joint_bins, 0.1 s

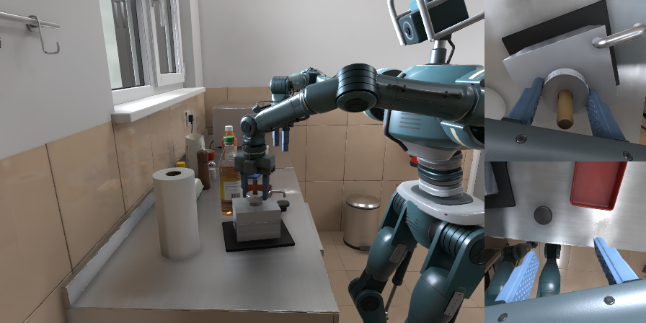R joints 105 54 -100 113 -81 90 -132, 419 -229 1078, 0 -1 -100, 17 -98 1, 70. L joints 103 -4 -126 58 -57 67 109, 545 -14 985, 0 0 -100, -86 51 0, 53. Torso joints 466. Base. Camera 675 862 1346, -10 -95 -28, -99 11 -3

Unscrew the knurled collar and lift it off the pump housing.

128 128 128 128 128 128 128 162 130 126 124 128 133 126 166 101 128 128 128 128
